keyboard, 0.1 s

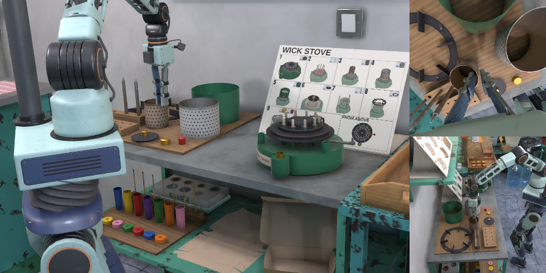R -165 438 1743, 0 100 0, 65 0 -76, 17. Base. Camera 1408, -2 31 95, 100 5 0

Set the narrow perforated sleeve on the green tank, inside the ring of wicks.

> f6
